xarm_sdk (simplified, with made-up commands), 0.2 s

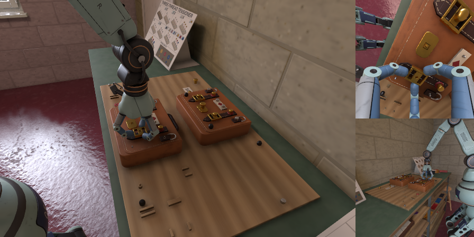R 363 -29 77, -2 3 -100, 95 -32 -2, 34, tips 0 -23 132, 24 14 132, -22 12 132. Base. Camera 146 -437 503, 52 58 -63, 76 -65 3
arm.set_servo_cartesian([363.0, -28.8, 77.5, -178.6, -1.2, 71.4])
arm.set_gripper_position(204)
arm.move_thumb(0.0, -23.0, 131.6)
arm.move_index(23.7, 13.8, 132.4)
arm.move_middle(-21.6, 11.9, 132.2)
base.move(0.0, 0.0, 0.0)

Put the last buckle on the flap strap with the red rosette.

arm.set_servo_cartesian([363.0, -28.8, 73.5, -178.6, -1.2, 71.4])
arm.set_gripper_position(115)
arm.move_thumb(0.0, -23.0, 132.6)
arm.move_index(15.0, 12.0, 128.7)
arm.move_middle(-12.1, 10.6, 127.5)
base.move(0.1, 0.1, 0.0)
